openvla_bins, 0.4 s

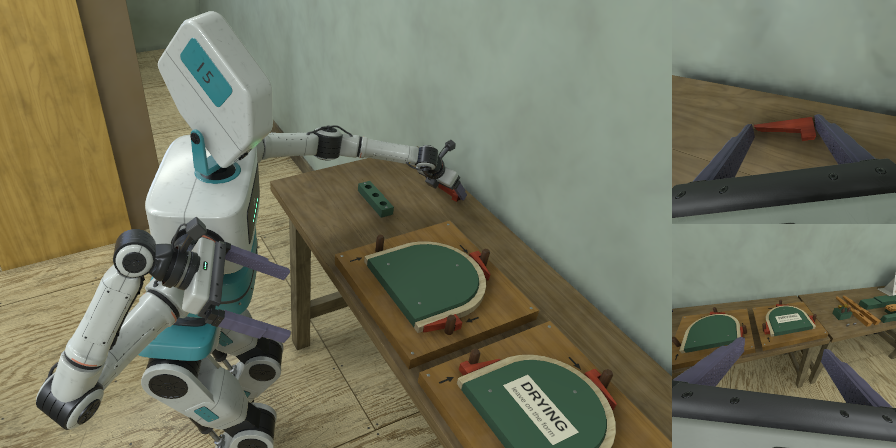R -95 136 1039, 85 35 40, 7 68 -73, 128. L 376 -116 1995, 41 30 86, 74 44 -51, 101. Base. Camera 1157, 3 -78 -62

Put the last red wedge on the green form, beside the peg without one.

128 128 128 128 128 128 255 128 127 127 128 129 129 163 128 128 128
